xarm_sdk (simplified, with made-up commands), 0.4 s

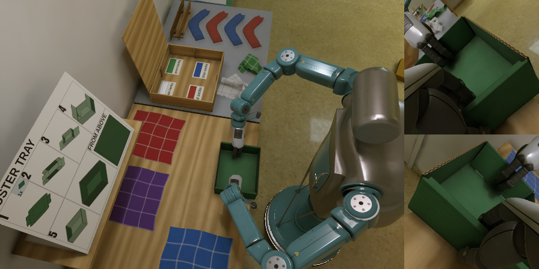R 484 -68 21, 1 -8 -100, -10 99 -8, 4, tips 16 44 123, 21 63 124, 4 63 124. L 454 145 28, -1 3 -100, -10 99 3, 23, tips 15 -26 123, 21 -62 123, 4 -67 124. Base. Camera 467 628 1256, 13 -50 -85, -97 -25 0
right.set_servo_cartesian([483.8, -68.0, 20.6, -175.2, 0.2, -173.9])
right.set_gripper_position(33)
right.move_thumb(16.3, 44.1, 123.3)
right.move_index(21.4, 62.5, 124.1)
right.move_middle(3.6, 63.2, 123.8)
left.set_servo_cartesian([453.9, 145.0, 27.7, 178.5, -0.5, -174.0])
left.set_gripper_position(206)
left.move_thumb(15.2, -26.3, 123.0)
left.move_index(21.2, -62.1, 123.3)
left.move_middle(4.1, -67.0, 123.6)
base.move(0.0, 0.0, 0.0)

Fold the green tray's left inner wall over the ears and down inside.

right.set_servo_cartesian([484.2, -69.0, 15.6, -175.1, 0.0, -174.0])
right.set_gripper_position(0)
right.move_thumb(17.2, 64.4, 114.2)
right.move_index(20.6, 48.4, 119.0)
right.move_middle(3.8, 58.4, 122.4)
left.set_servo_cartesian([453.6, 143.6, 23.4, 177.8, -0.5, -174.4])
left.set_gripper_position(219)
left.move_thumb(15.2, -26.9, 123.4)
left.move_index(21.3, -66.4, 124.5)
left.move_middle(4.1, -69.1, 124.4)
